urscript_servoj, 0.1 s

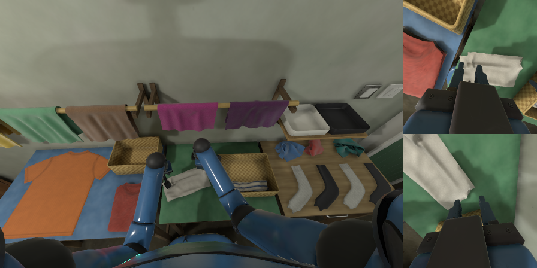R joints -25 15 88 -3 -93 -60, 520 -17 901, 17 3 -98, 98 -9 17, 43. L joints -9 -2 110 -5 -97 23, 461 172 912, 20 5 -98, 26 -97 0, 29. Torso joints 765. Base. Head -3 52. Camera 106 -4 1684, 62 -3 -78, -5 -100 0
servoj([-0.4433, 0.2549, 1.5387, -0.0440, -1.6240, -1.0448]) # right
rq_move(138) # right
servoj([-0.1633, -0.0293, 1.9202, -0.0855, -1.6950, 0.4051]) # left
rq_move(177) # left
set_torso([0.765])
set_base([0.000, 0.000, 0.0000])
set_head([-0.0526, 0.8998])

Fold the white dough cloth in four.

servoj([-0.4406, 0.2588, 1.5230, -0.0374, -1.6165, -0.9881]) # right
servoj([-0.1589, -0.0217, 1.9009, -0.0788, -1.6963, 0.4026]) # left
